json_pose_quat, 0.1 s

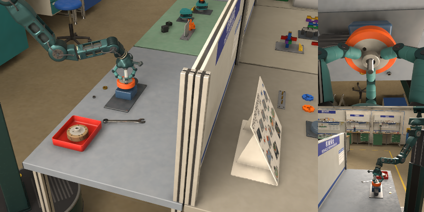R 572 -113 102, 0 0 -100, -98 -21 0, 39, tips 0 -28 136, 24 14 135, -24 14 135. Base. Camera -70 -1682 1059, 40 73 -55, 88 -47 2
{"arm": {"position": [0.572, -0.113, 0.102], "rotation": [0.002, -0.779, 0.627, -0.001], "gripper": 0.039, "thumb": [0.000, -0.028, 0.136], "index": [0.024, 0.014, 0.135], "middle": [-0.024, 0.014, 0.135]}, "base": [0.000, 0.000, 0.000]}

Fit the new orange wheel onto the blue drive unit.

{"arm": {"position": [0.572, -0.113, 0.105], "gripper": 0.044, "thumb": [0.000, -0.031, 0.137], "index": [0.025, 0.014, 0.136], "middle": [-0.027, 0.015, 0.137]}}
